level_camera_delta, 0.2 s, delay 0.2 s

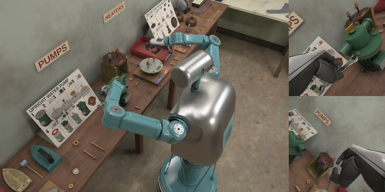R 39 1013 1328, -39 91 15, -85 -42 31, 5, tips 18 32 106, 18 62 108, 6 43 74. L -229 1160 1035, -3 100 3, 73 5 -68, 8, tips 16 -35 124, 24 -58 125, 8 -57 125. Base. Camera 1347, 0 74 67, 100 0 0

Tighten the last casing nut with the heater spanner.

R500500500500500500499t500500500i500499500m500500499 L498473493500500500492t503478492i498510496m499510495
